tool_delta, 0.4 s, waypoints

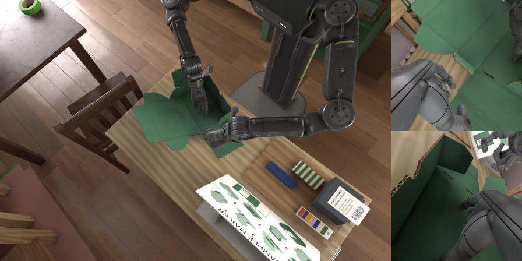R -84 1061 559, -5 100 -1, 25 0 -97, 63, tips 13 -12 102, 13 90 103, 6 37 62, -8 33 55, -18 33 50. L -20 1010 386, 10 97 22, 98 -13 13, 18, tips 14 -17 91, 14 -61 92, 5 -36 63, -8 -34 56, -18 -33 50. Base. Camera 1071, -10 92 38, 99 11 0

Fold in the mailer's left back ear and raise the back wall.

R501499511500500499485t503505501i502492503m500500500r500500500l500500499 L491448512502507476499t500500500i500501501m500500500r500500499l500500500 B500500500
